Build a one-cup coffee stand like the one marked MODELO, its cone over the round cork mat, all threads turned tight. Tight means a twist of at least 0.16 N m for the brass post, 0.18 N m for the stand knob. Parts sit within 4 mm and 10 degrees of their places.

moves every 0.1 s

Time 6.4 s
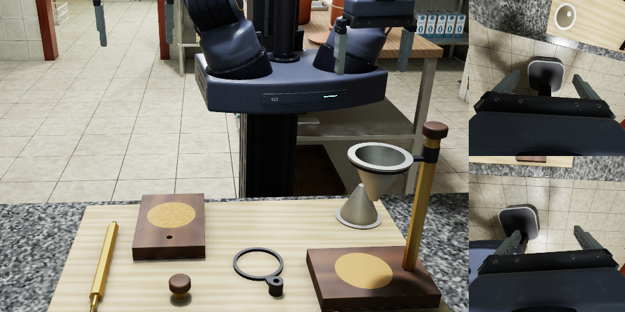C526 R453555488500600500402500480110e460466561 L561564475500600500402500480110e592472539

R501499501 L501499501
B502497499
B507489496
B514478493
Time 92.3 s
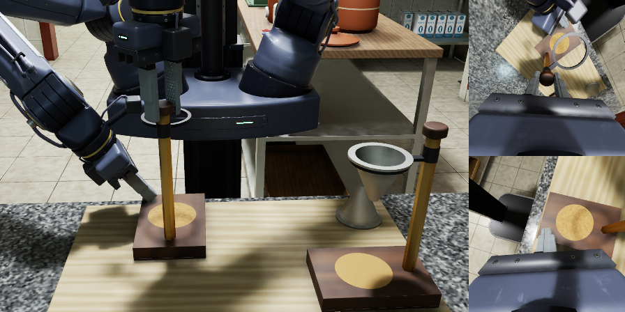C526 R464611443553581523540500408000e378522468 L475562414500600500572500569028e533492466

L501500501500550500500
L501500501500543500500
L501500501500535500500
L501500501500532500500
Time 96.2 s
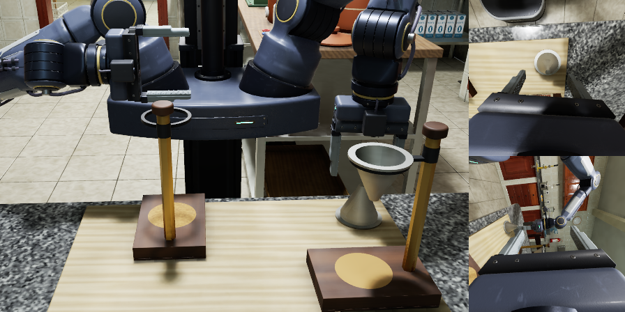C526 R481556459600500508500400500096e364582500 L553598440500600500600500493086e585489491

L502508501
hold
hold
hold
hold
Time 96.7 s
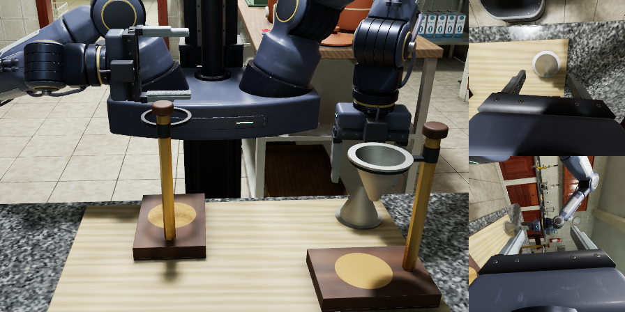C526 R481556459600500508500400500096e364582500 L554601440500600500600500494086e586490490

hold
L499500500
hold
hold
hold
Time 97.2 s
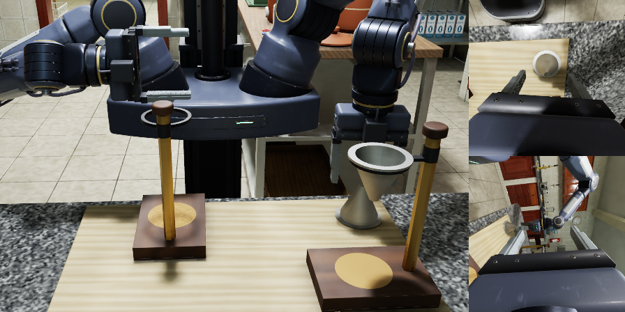C526 R481556459600500508500400499096e364582500 L554601440500600500600500494086e586491490

L500510501
L500522500
L500530500
L500529500
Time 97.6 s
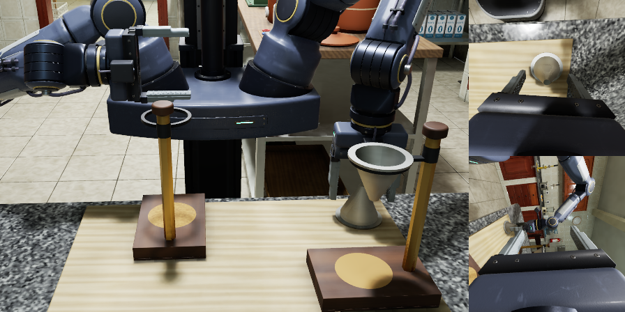C526 R481556458600500508500400499096e364582500 L554610439500600500600500494086e586495485

L500524501
L500519501
L500510501
hold
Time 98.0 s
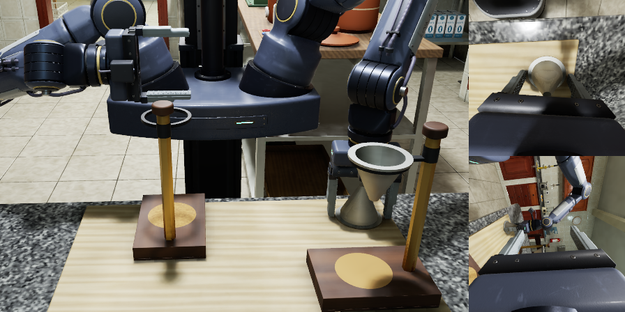C526 R481556459600500508500400500096e364582500 L554617440500600500600500494086e586500480

hold
L500499501500500500473
hold
hold
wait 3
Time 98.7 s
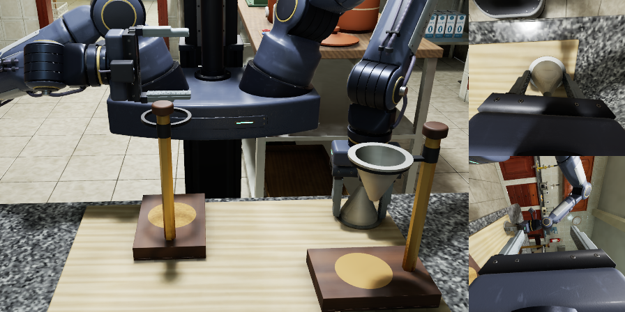C526 R481556459600500508500400500096e364582500 L554617440500600500600500494064e586500480

hold
hold
L500500501500500500494
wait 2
L500489501
L499476502500499501500
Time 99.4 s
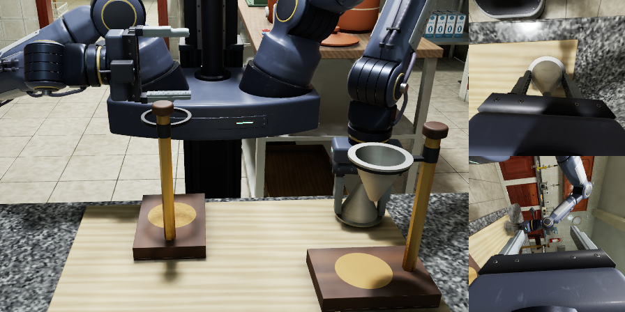C526 R481556458600500508500400499096e364582500 L554614440500600500600500494063e586499481

L490463505499492507500
L479456509500484515500
L469457512503475524500
L463463514506469531500
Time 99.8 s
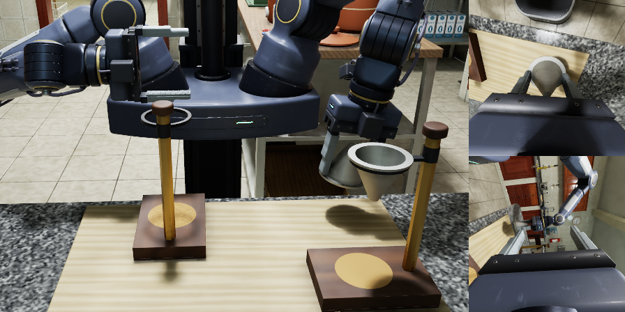C526 R481556459600500508500400500096e364582500 L544598443475597499595524521063e589491494

L459465514510466535500
L458465515514466536500
L459465514518469536500
L459463515522471536500
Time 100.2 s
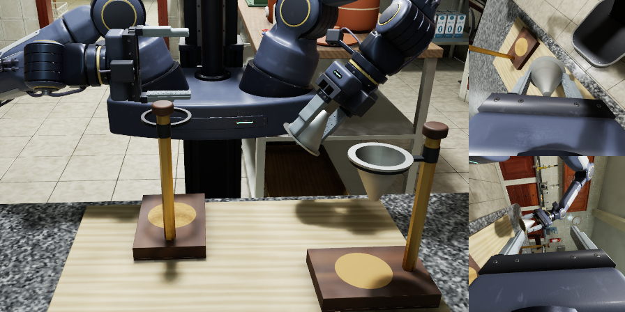C526 R481556459600500508500400500096e364582500 L527583449432573495552553567063e598493506

L461462515525475536500
L462462515527479536500
L461461516530483538500
L462462515531487537500
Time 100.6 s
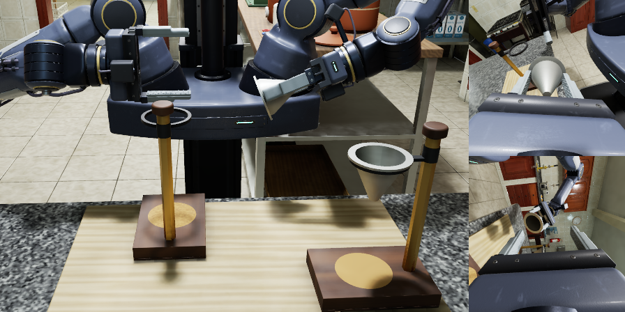C526 R481556459600500508500400500096e364582500 L510567456406532493505533594063e608504510

L462464513530491534500
L462469511526495528500
L469480508516498518500
L477490505508499509500
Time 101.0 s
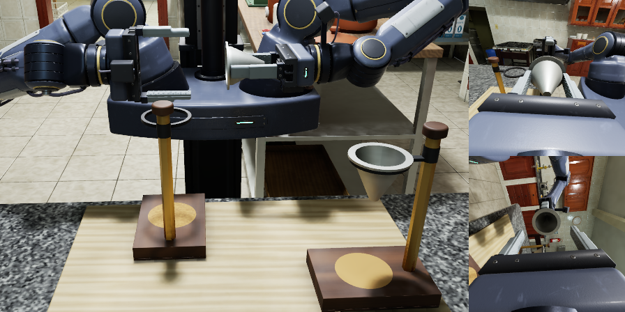C526 R481556458600500508500400499096e364582500 L496556459400501492492501600063e615524504

L488496502
L494498501
hold
hold
hold
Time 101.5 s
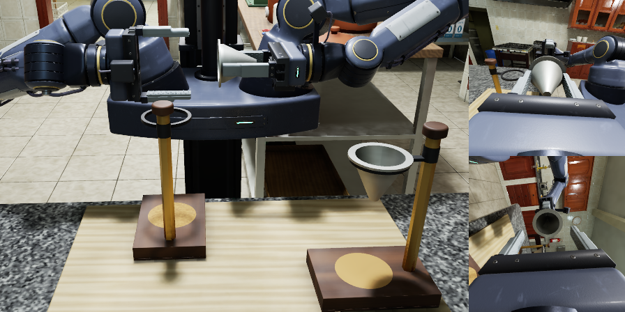C526 R481556459600500508500400500096e364582500 L494556459400500492492500600063e614527501

R509499501
R519499501
R526499502 L500500501
R526499502499500500500
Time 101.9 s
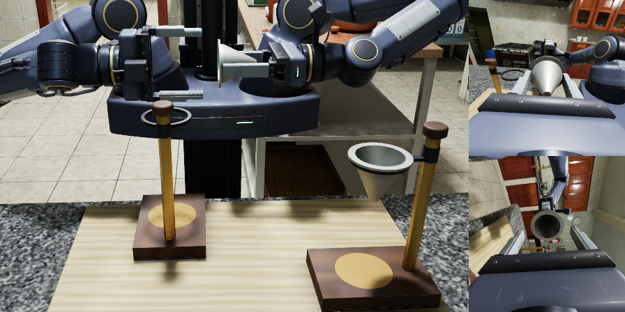C526 R487556459600500508500400500096e366581493 L494556459400500492492500600063e614527501

R520499502
R515499502
R508499502500500500500
hold
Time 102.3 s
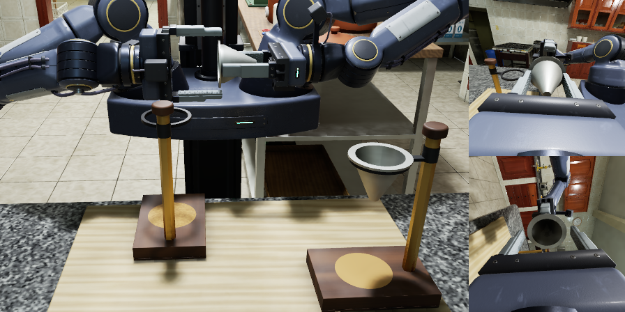C526 R494556459600500508500400500096e368579487 L494556459400500492492500600063e614527501

hold
R500500501500500500478
hold
hold
hold
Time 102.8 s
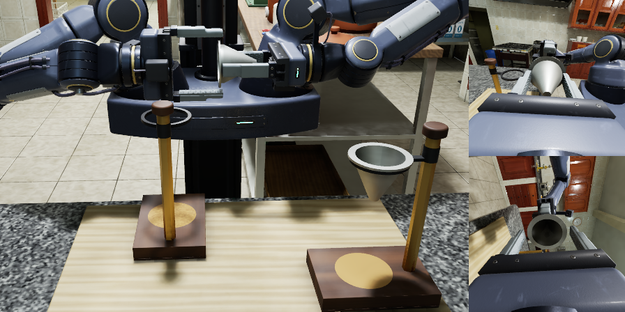C526 R494556459600500508500400500086e368579486 L494556459400500492492500600063e614527501

hold
hold
hold
R499499501500500500493
R499499501500500500504
hold
R500500501
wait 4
L500499501500500500523
hold
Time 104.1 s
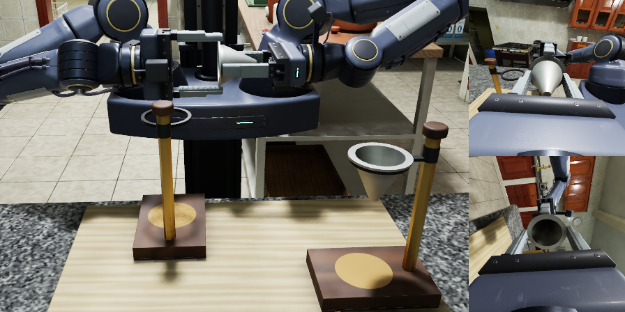C526 R494556459600500508500400500079e369579487 L494556459400500492492500600063e614527501

hold
hold
hold
hold
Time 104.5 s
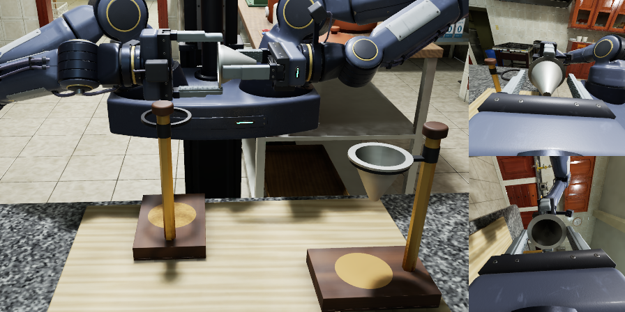C526 R494556459600500508500400500079e368579487 L494556459400500492492500600086e614527501

R495499500500500502500 L506500502
R486498497499500505500 L516500503
R482497492499500513500 L528499503
R483497488498500523500 L539499504
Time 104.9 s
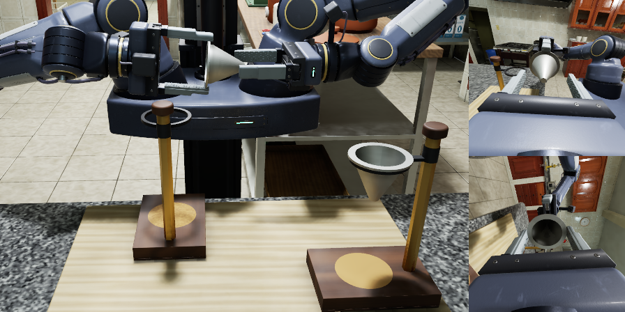C526 R489555456599514508514401501079e365571488 L502556460400500492492500600086e615523508

R486497484497500530500 L539500504
R489495483497500532500 L530500504
R490494482498500533500 L518499502
R490493480497500535500 L508499501
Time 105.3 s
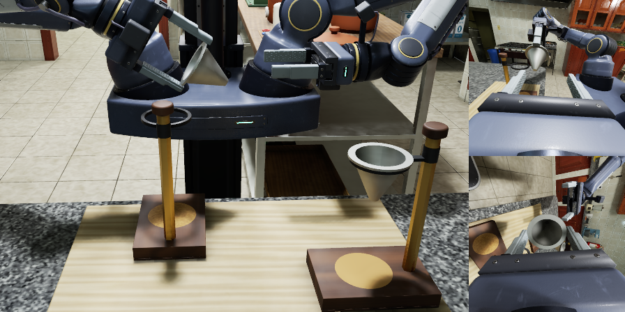C526 R484554449581559507558419504079e366533481 L514556461400500492492500600086e616518518

R490492480497500535500
R489491481497500533500
R488491480497500534500
R488491480497500534500
